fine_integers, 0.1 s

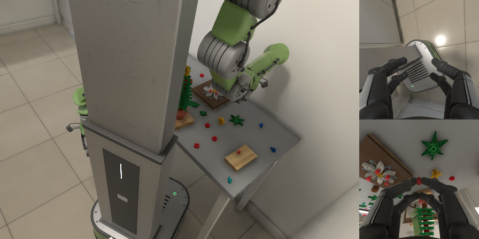R 354 -220 890, -25 37 -89, -83 -55 1, 4, tips 18 -10 146, 18 10 146, -18 5 144, -18 -7 144. L -29 273 600, -33 -26 -91, 54 74 -41, 50, tips 18 33 147, 18 -33 147, -18 -33 147, -18 33 147. Base. Camera -561 -285 1630, 66 20 -73, 43 -89 13
35378,-21960,89047,-25251,13624,6051,443,1826,-1017,14564,1842,1026,14558,-1842,511,14429,-1842,-669,14431,-2925,27321,59996,-9223,-27018,5252,5014,1842,3314,14658,1842,-3300,14665,-1842,-3299,14665,-1842,3283,14666,0,0,0

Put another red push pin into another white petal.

38777,-17082,89077,-27085,10940,5814,0,1826,-363,14238,1842,-111,14070,-1842,-192,14060,-1842,50,14108,-2899,27324,59990,-9227,-27025,5258,5020,1842,3295,14655,1842,-3328,14670,-1842,-3328,14670,-1842,3310,14670,8,-9,0
